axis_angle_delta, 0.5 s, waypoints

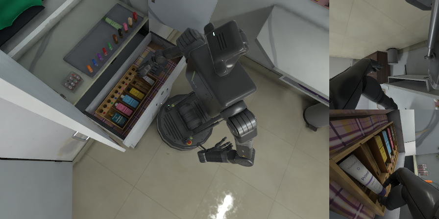R 234 -425 607, 29 -50 -82, 86 50 0, 9, tips 15 30 124, 15 64 125, 7 45 63, -10 43 56, -22 42 51. L -105 310 546, -92 -21 34, 40 -46 80, 96, tips 15 12 123, 21 -106 124, 4 -106 125, -13 -107 122, -28 -104 102. Base. Camera 453 199 1815, -20 -23 -95, -88 47 7

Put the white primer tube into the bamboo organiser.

right position: 0.1 -0.1 -1.5; gripper: 0.0; thumb: 0.2 2.4 -0.9; index: 0.4 -2.3 -0.8; middle: 0.0 0.0 0.0; ring: 0.0 0.0 0.0; little: 0.0 0.0 0.0
base: 0.0 0.0 0.0
